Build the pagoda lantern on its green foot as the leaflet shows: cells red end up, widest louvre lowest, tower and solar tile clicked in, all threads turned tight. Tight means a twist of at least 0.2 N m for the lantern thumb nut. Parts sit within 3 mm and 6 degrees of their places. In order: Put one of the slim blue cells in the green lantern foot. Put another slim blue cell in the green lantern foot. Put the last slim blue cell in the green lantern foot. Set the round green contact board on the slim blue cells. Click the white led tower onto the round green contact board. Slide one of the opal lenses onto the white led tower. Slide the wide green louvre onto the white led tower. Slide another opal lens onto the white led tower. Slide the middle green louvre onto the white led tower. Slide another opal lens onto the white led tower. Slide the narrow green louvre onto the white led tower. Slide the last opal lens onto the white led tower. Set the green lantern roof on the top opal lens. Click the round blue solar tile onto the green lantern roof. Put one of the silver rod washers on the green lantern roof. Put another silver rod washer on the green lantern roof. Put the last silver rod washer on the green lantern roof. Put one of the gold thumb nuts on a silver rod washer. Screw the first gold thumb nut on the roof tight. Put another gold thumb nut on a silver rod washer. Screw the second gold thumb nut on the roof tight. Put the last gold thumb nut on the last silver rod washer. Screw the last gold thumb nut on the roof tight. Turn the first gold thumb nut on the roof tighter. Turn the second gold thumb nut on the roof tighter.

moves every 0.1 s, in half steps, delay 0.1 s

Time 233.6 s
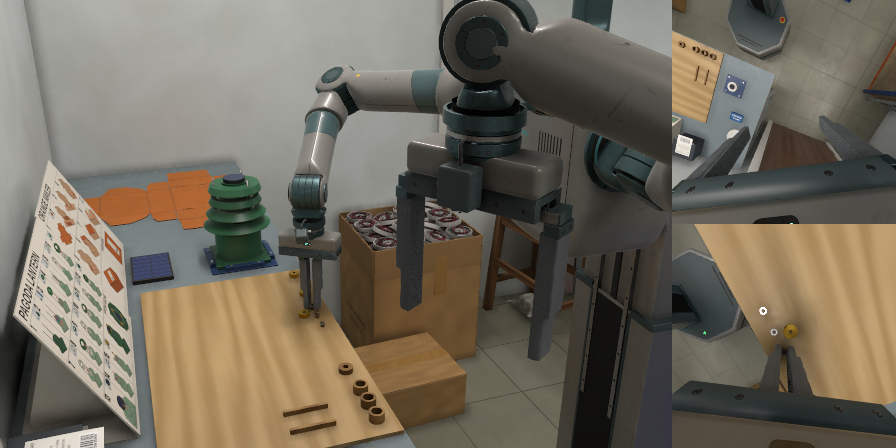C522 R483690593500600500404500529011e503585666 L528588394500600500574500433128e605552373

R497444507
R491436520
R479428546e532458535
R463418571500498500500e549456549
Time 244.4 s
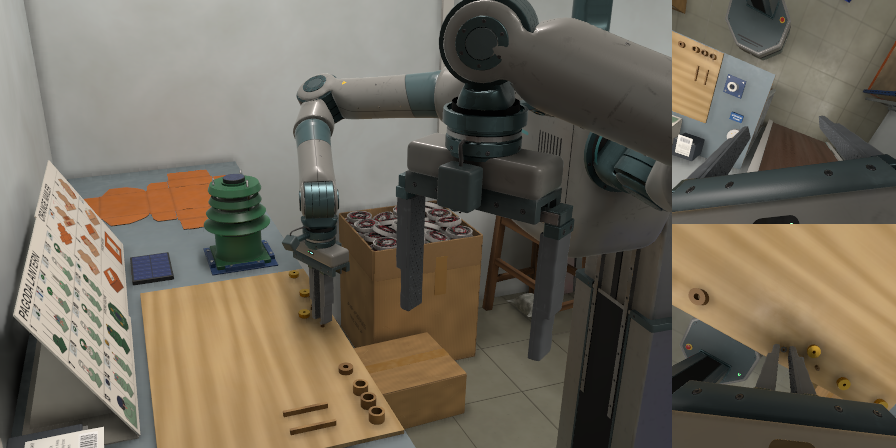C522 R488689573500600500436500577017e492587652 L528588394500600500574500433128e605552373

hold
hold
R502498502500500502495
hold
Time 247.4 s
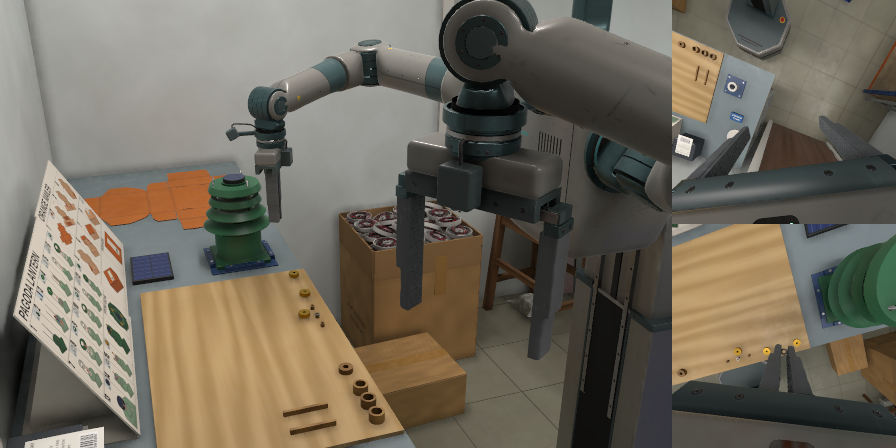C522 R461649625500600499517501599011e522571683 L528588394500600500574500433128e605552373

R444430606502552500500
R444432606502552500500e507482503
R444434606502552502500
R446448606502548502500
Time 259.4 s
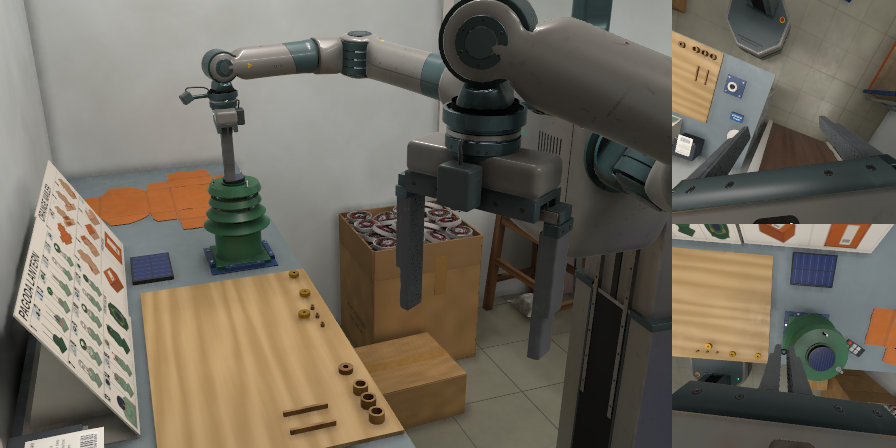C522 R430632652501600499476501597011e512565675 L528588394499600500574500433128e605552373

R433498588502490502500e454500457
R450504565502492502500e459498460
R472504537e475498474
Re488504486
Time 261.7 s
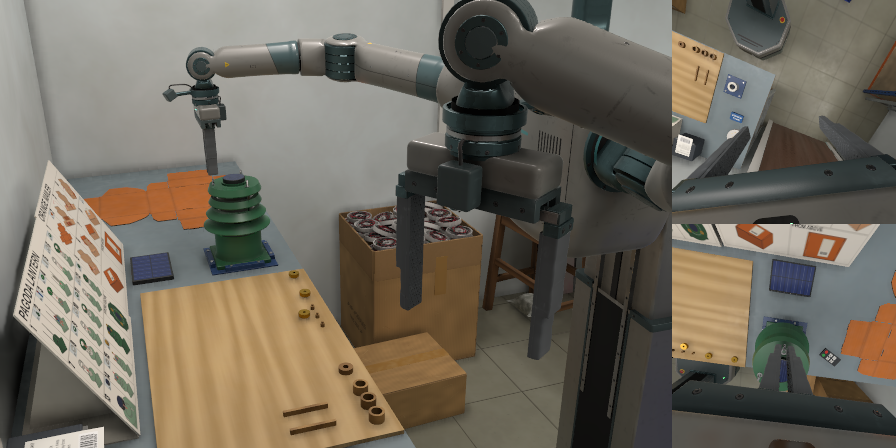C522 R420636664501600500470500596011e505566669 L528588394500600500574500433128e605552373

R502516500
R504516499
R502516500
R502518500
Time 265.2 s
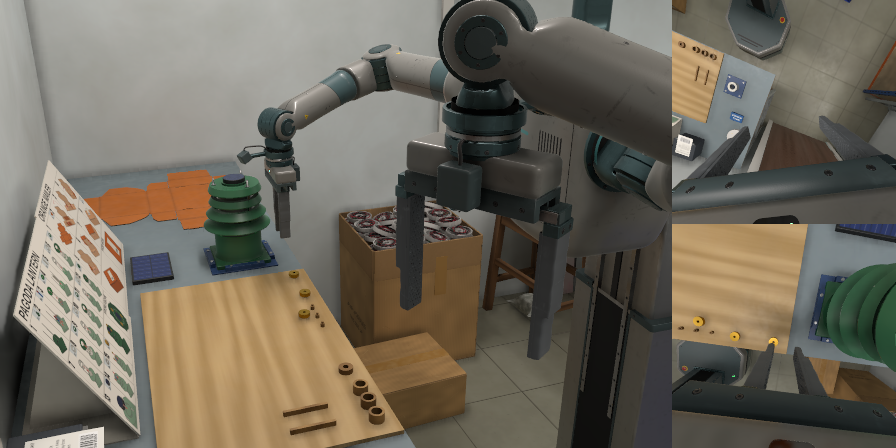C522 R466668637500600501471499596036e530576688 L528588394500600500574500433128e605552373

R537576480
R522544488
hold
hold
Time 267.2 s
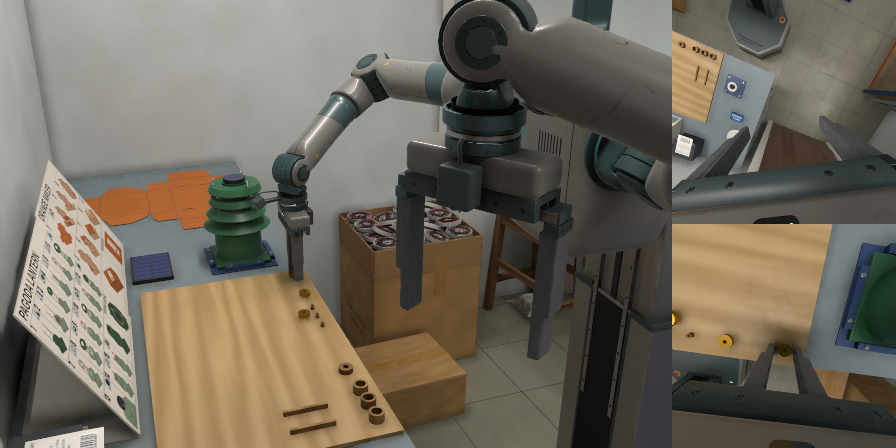C522 R471691633500600500470500596036e524580684 L528588394500600500574500433128e605552373

R502498500500500500464
hold
hold
hold
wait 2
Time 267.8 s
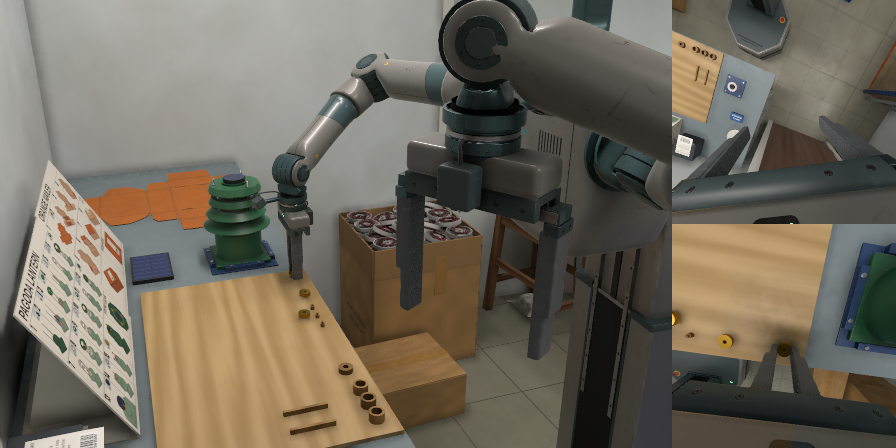C522 R472691633500600500470500596024e524580684 L528588394500600500574500433128e605552373

R502480502
R500460502
R497434505
R491414510
R479392522500502498500
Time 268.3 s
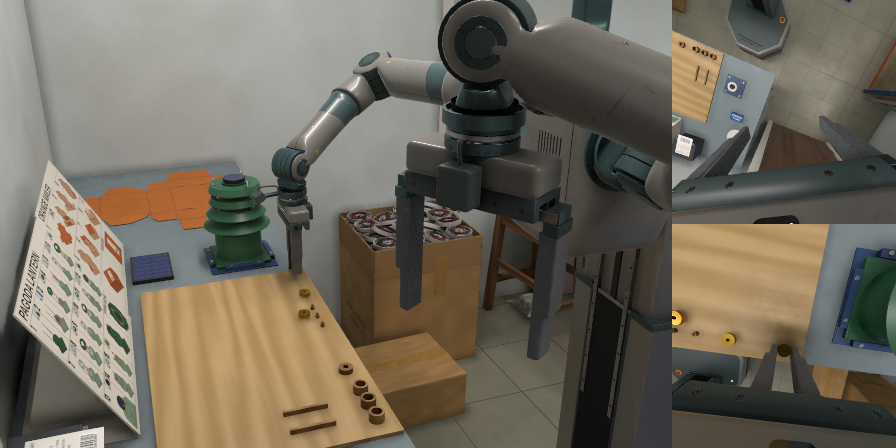C522 R471685634500600500470500596024e527579686 L528588394500600500574500433128e605552373

R467376534500504498500
R456366542500506498500
R453364546500508500500
R453362546500508500500
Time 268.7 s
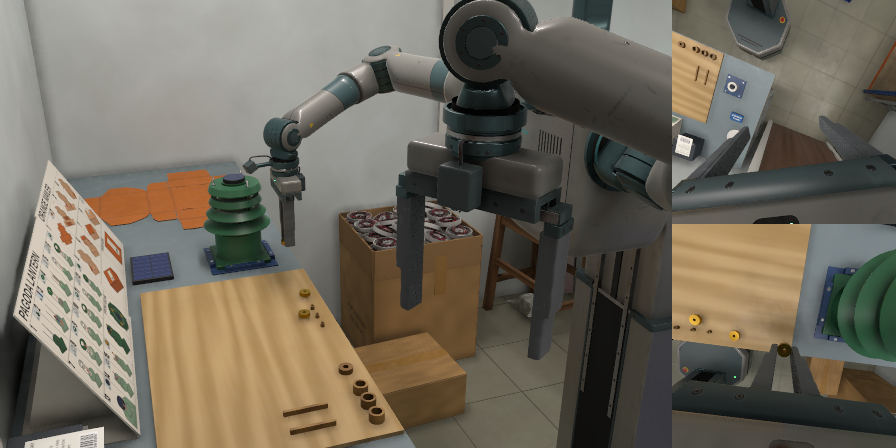C522 R466665639500600500473500596024e532575689 L528588394500600500574500433128e605552373

R451364549e497472496
R448366551502506500500e489468492
R446372553502506500500
R448392551502506500500
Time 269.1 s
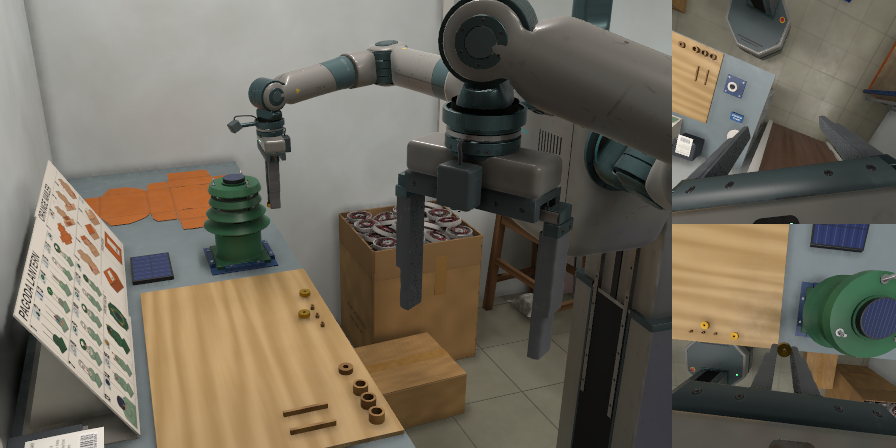C522 R457644647500600499476501597024e531571688 L528588394500600500574500433128e605552373

R449416549500506500500
R446448551
R444474556500504500500
R455500546
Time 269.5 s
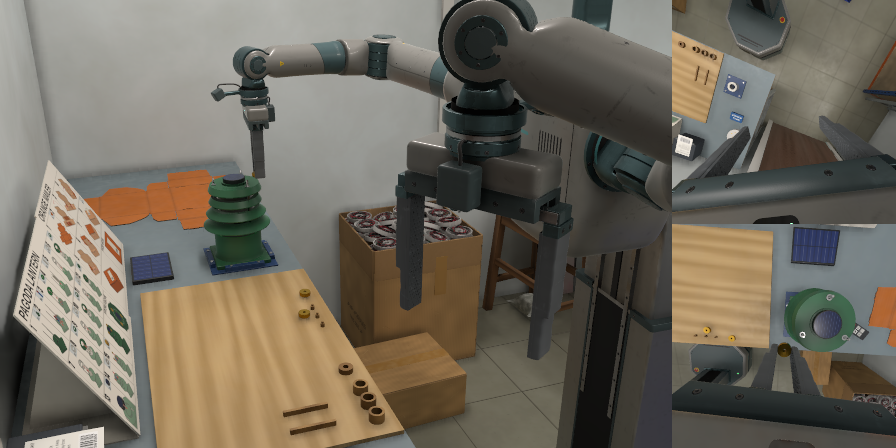C522 R449631655500600499479501598024e527568686 L528588394500600500574500433128e605552373

R470516529502502502500
R486516514
hold
hold
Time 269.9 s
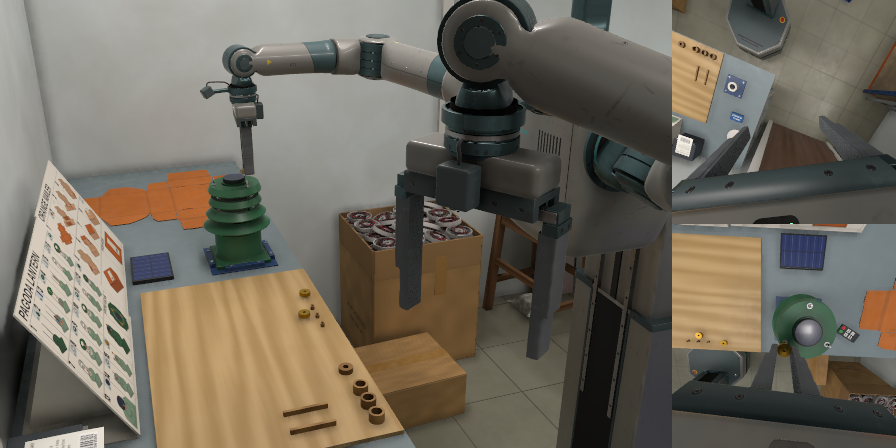C522 R443633660501600500480500598024e525568685 L528588394500600500574500433128e605552373

hold
hold
hold
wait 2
R504508499
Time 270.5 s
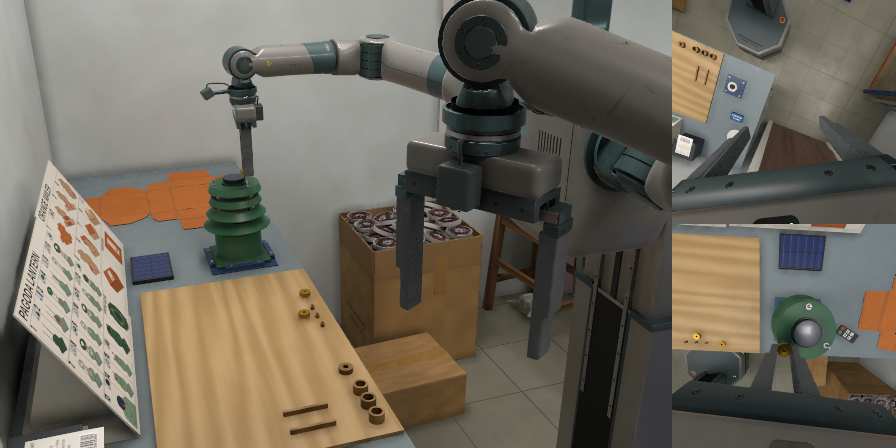C522 R443633660500600500480500598024e525568685 L528588394500600500574500433128e605552373

R504516499500502500500
R504520499
R502518500
R502516500
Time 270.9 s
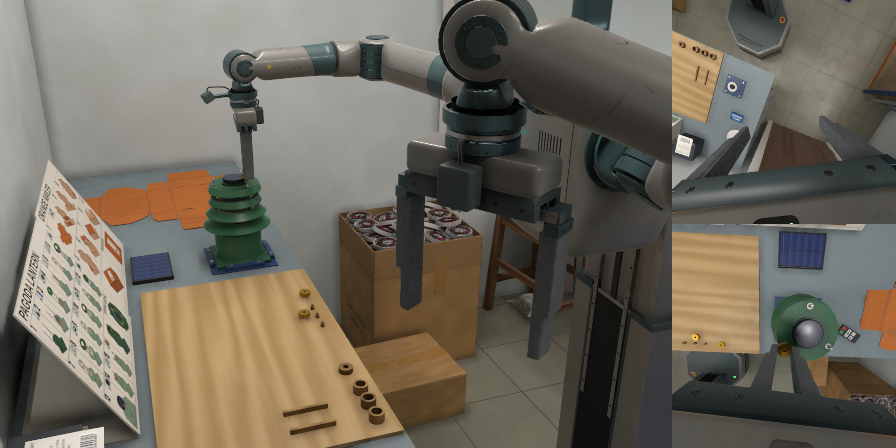C522 R443636660500600500481500598024e525569685 L528588394500600500574500433128e605552373

R502516500
R502516500
R502516500
hold
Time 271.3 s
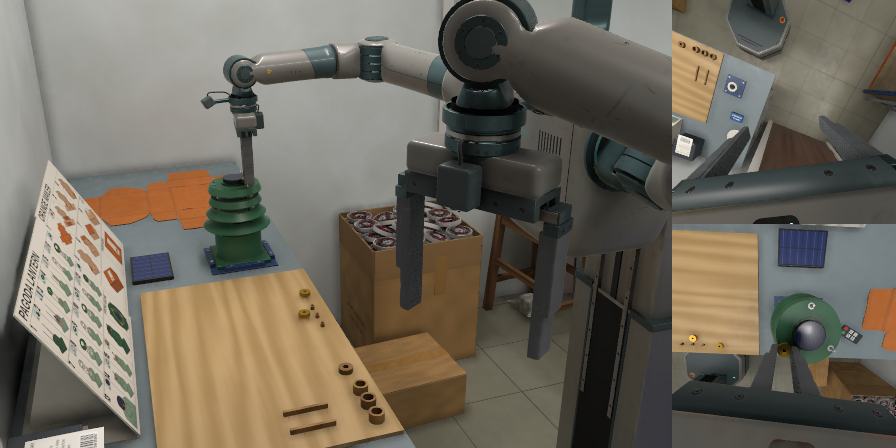C522 R443639660500600500481500598024e525569685 L528588394500600500574500433128e605552373

hold
hold
R504500497500542500500
R503500495500584500500e495496497
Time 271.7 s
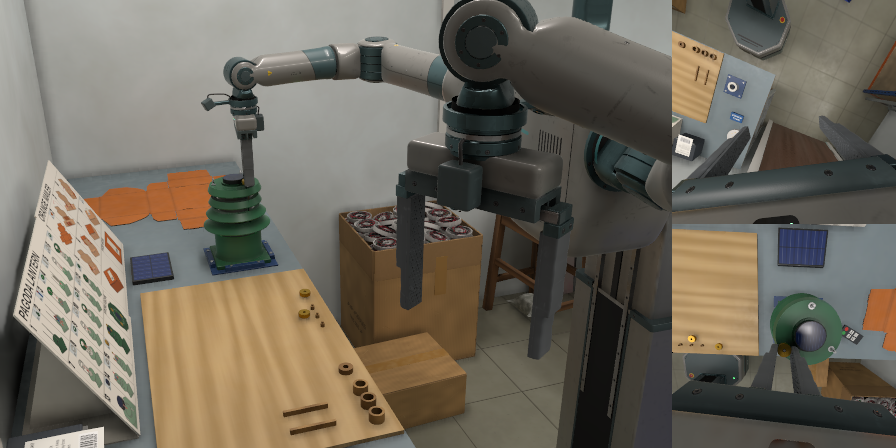C522 R443640660500600500485500599024e525570685 L528588394500600500574500433128e605552373

R501500496500618500500
R501500494500630500500
R499500494500634500500
R499500494500636500500e493498495
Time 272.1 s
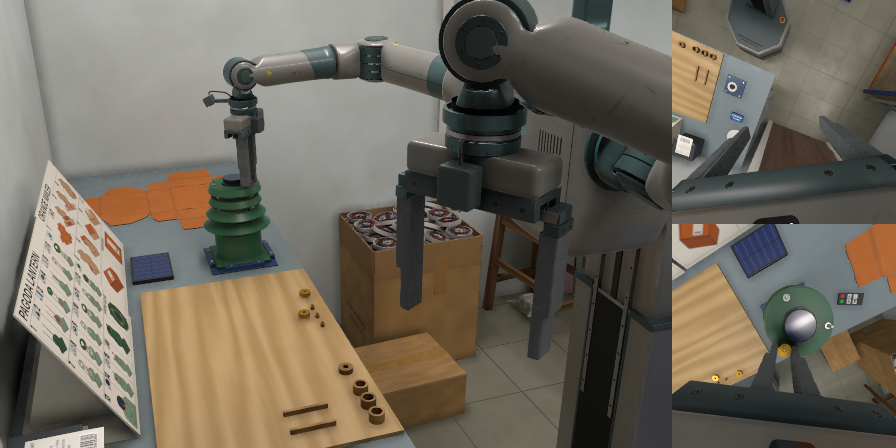C522 R443640659500600500549500587024e525569685 L528588394500600500574500433128e605552373

R497500496500638500500
R497500496500638500500
R497500496500638500500
R498500498500630500500e491492493
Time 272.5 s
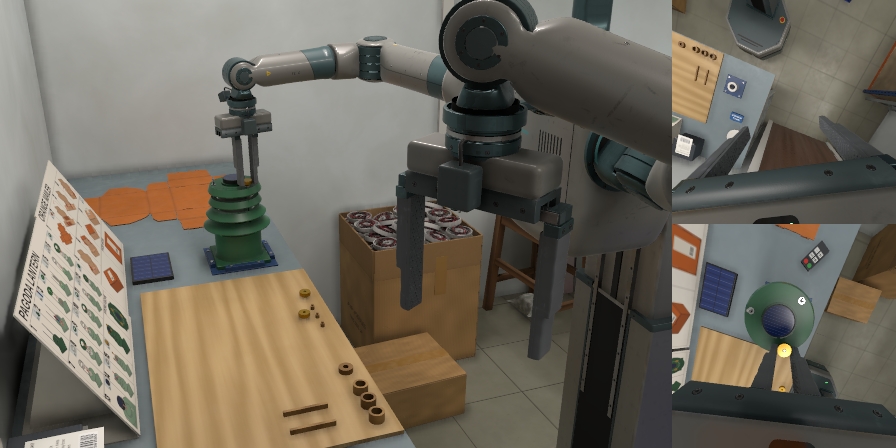C522 R443640659500600500595500530024e524569684 L528588394500600500574500433128e605552373

R498500498500596500500
R500500500500548500510
R504500499500482500504
R506498499500424500500
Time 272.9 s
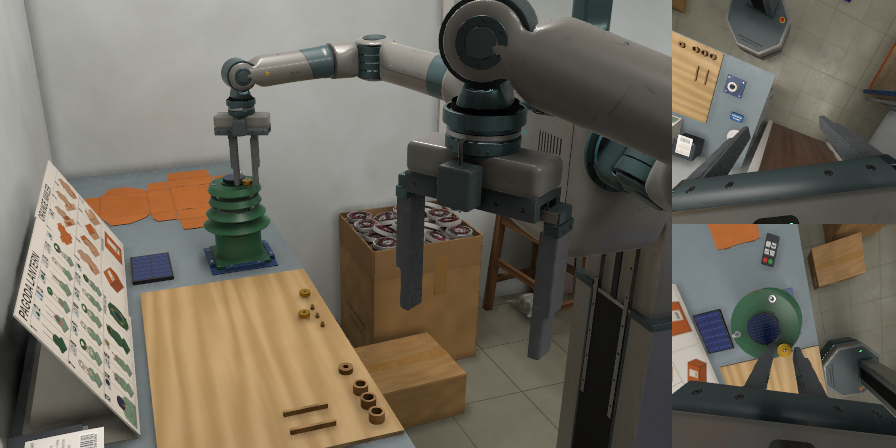C522 R442640658500600500600500492030e524568684 L528588394500600500574500433128e605552373

R508496501500388500500
R509496503500370500500
R507498503500366500500
R507498503500364500500
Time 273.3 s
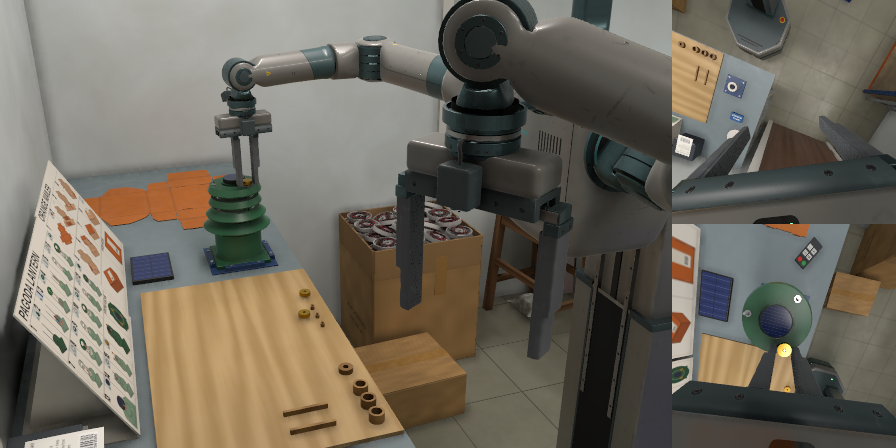C522 R443640659500600500583500556028e524569684 L528588394500600500574500433128e605552373

R505498503500364500500e502496500
R505496505500364500500
R503496506498364500500
R505498505498370500500
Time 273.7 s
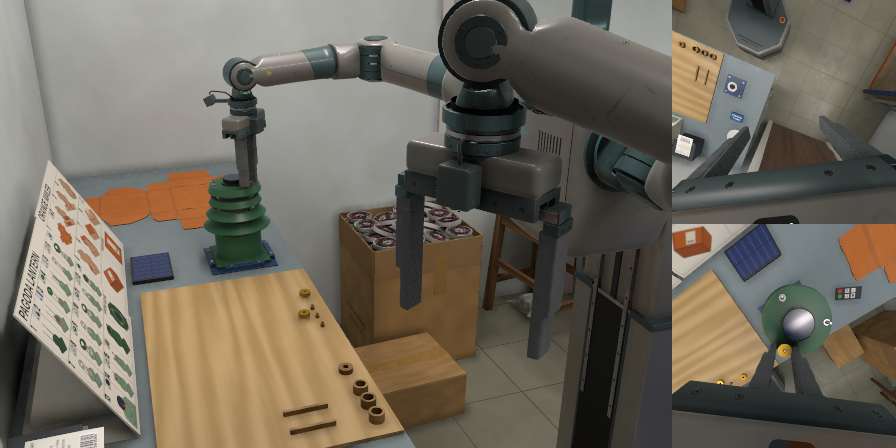C522 R443640659500600500522500597028e525569685 L528588394500600500574500433128e605552373

R503498504498406500500
R502498502500454500472
R502498500500520500500
R501498496500576500500
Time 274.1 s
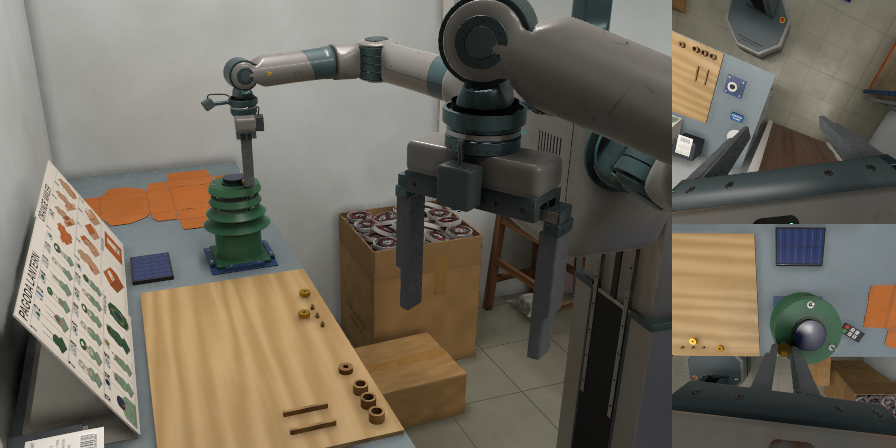C522 R443640660500600500487500599024e525569685 L528588394500600500574500433128e605552373

R501498494500614502500e495494497
R501498494500630500500
R499498494500634500500
R499498496500636500500
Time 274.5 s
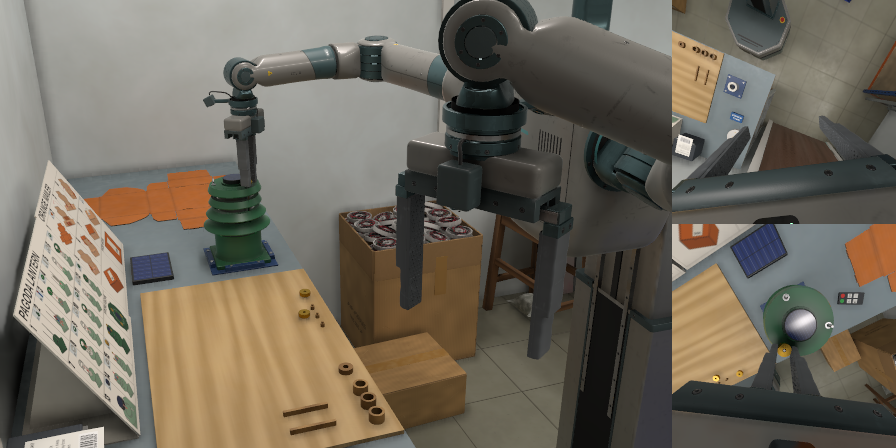C522 R443640659500600499550500587023e525569685 L528588394500600500574500433128e605552373

R497496496502636500500
R497496496502636500500
R498496498502636500500e491496493
R498496498500630500500
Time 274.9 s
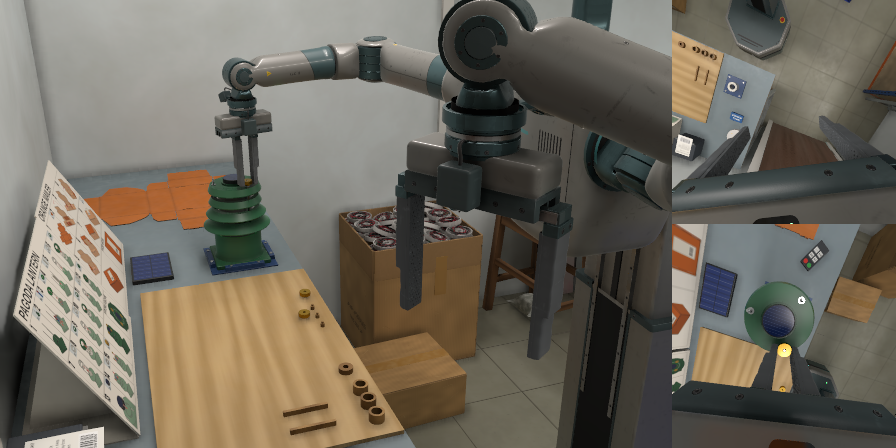C522 R443640659500600500592500538023e524569684 L528588394500600500574500433128e605552373

R498496498500594500500
R500496500500554500500
hold
hold
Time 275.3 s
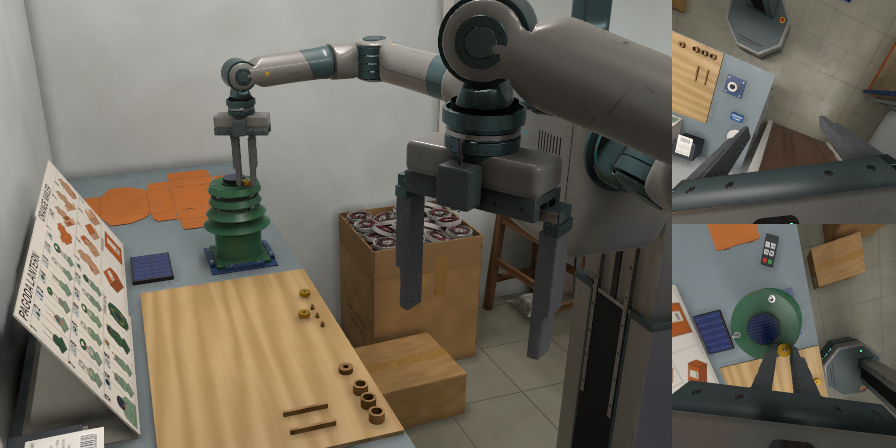C522 R442640658500600500599500489023e524569684 L528588394500600500574500433128e605552373

hold
hold
R504496499500458500510
R506496499500416500505
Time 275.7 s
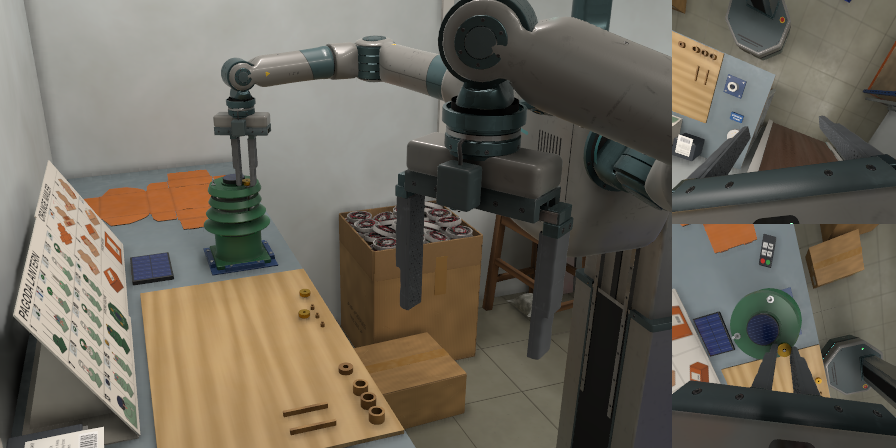C522 R442640658500600500599500489026e524569684 L528588394500600500574500433128e605552373

R508498501500382500500e502494500
R509498503500370500500
R507498503500366500500
R507498503500364500500
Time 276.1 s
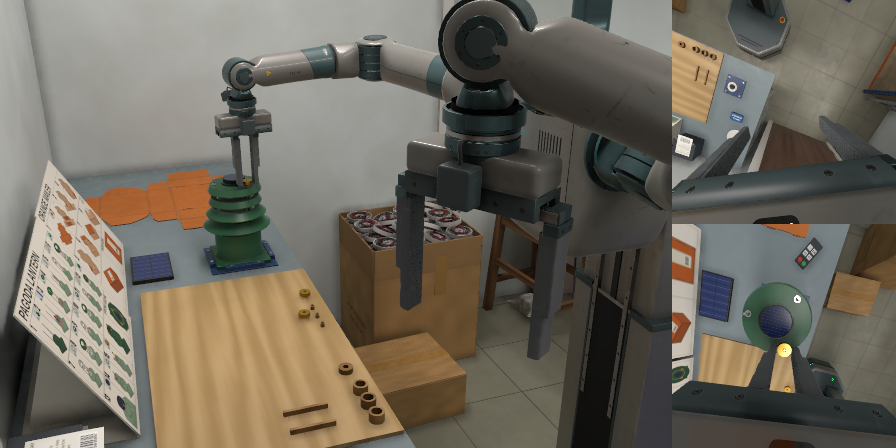C522 R443640659500600500583500556028e524568684 L528588394500600500574500433128e605552373

R507498503500364500500
R505498505500364500500
R505498505500364500500
R503500506500370500500
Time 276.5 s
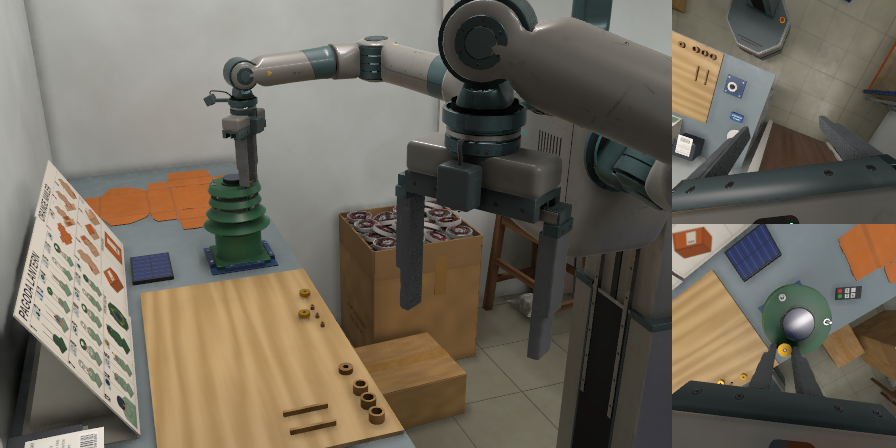C522 R443640659500600500531500595028e525569685 L528588394500600500574500433128e605552373

R503498504500406500500
R502498502500452500472
R502498500500520500500e493492495
R501498496500576500500
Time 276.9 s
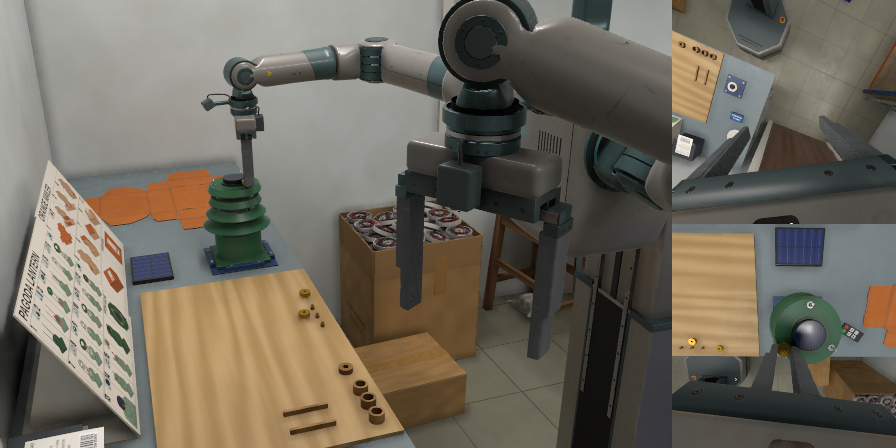C522 R443640660500600500486500599023e525570685 L528588394500600500574500433128e605552373

R501498496500614500500
R501498494500630500500
R499498494500634500500
R499498496500636502500
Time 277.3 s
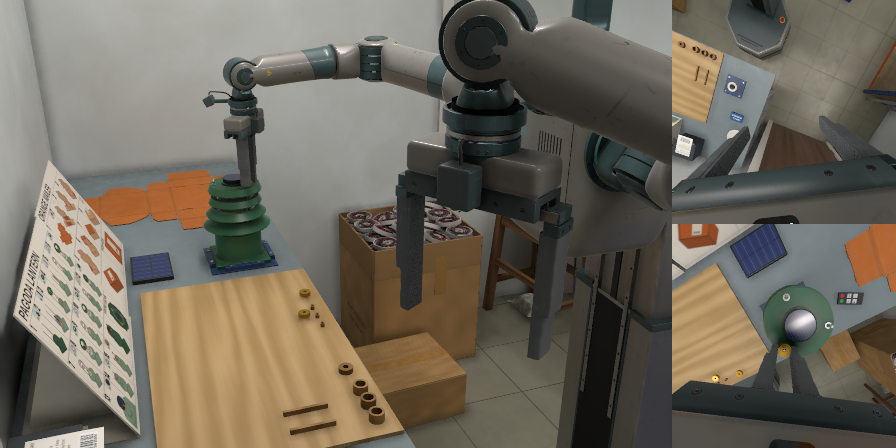C522 R443640659500600500550500587023e525569685 L528588394500600500574500433128e605552373

R497498496500636502500e493494495
R497498496500636502500
R498498498500636500500
R498498498500630500500
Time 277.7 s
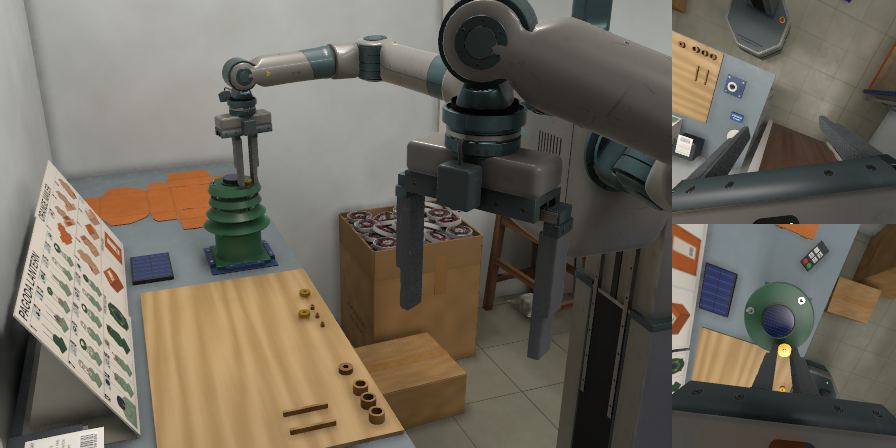C522 R443640659500600500592500538023e524569684 L528588394500600500574500433128e605552373

R498498498500594500500
R500498500500548500510
R504498499500480500506
R506498499500424500500
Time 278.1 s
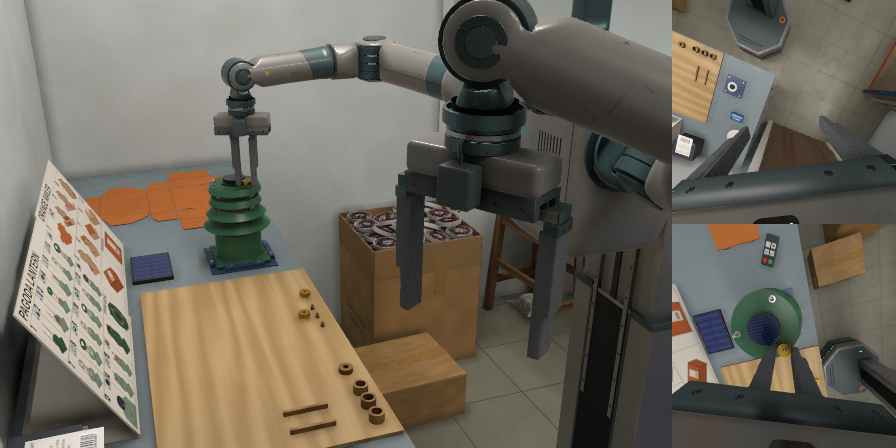C522 R442640658500600500600500494028e524569684 L528588394500600500574500433128e605552373

R508498501500386500500e498496498
R507496503500370500500
R507496503500366500500
R507498503500364500500
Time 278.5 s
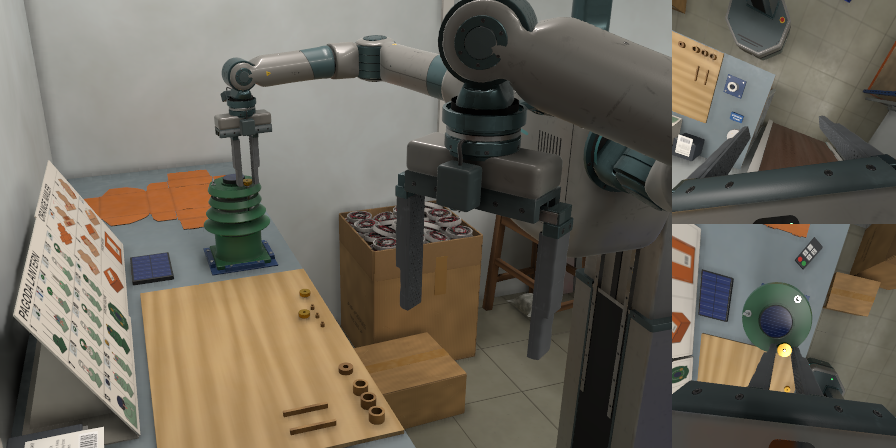C522 R443640659500600500583500556029e524569684 L528588394500600500574500433128e605552373

R507498503500364500500
R505498505498364500500
R505498505498364500500
R503498506498372500500e502496500
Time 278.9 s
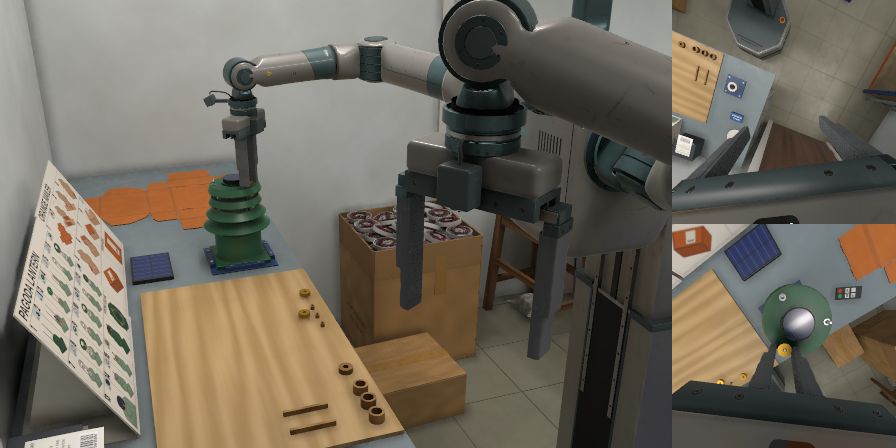C522 R443640659500600500531500595029e525569685 L528588394500600500574500433128e605552373

R503498504500406500500
R502498502500454500472
R502496500500520500500
R502498498500576500500
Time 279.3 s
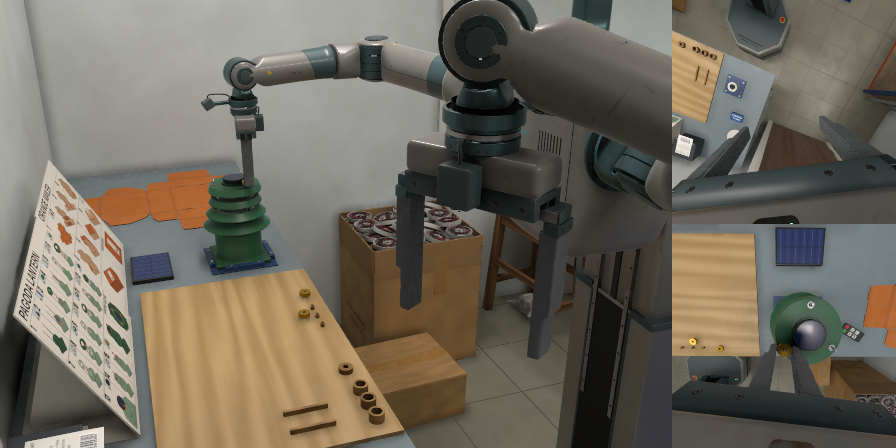C522 R443640660500600500484500599024e525569685 L528588394500600500574500433128e605552373

R501498496500612500500
R501498494500630500500
R499498494500634500500
R499498494500636500500e493496495
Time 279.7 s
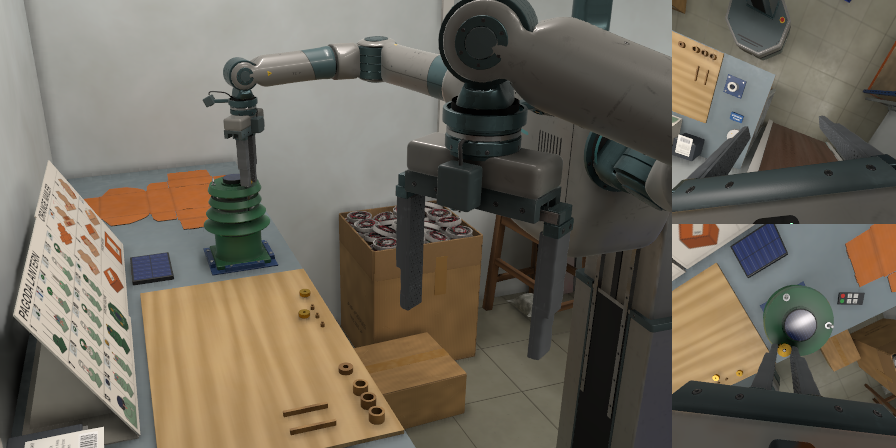C522 R443640659500600500550500587024e525569685 L528588394500600500574500433128e605552373

R497498496502636500500
R497498496502636500500
R498498498502636500500
R498498498502630500500
